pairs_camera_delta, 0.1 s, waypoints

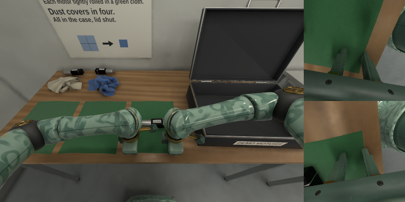R 81 201 499, 0 66 75, -1 75 -66, 33. L -75 201 501, 0 67 74, 0 74 -67, 31. Base. Head 0 49. Camera 523, 0 -66 -75

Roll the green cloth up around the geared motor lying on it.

R: position x=+0 y=+3 z=+2 rotation rx=+0.1 ry=-0.4 rz=-0.7 | L: position x=+0 y=+2 z=+2 rotation rx=+0.1 ry=-0.5 rz=-0.4 grip=+1
